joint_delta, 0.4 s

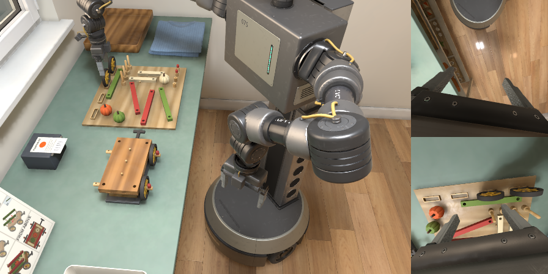R joints 106 62 -127 78 -68 12 -48, 493 -589 903, 1 0 -100, -46 -89 0, 95. L joints 114 45 -126 140 -65 -3 -157, 364 298 941, 0 0 -100, -41 91 0, 110. Torso joints 741. Base. Camera 737 736 1761, -35 -60 -72, -87 50 0

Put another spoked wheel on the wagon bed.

R428497533392513518479500 L499501499500500499499500 B500500500
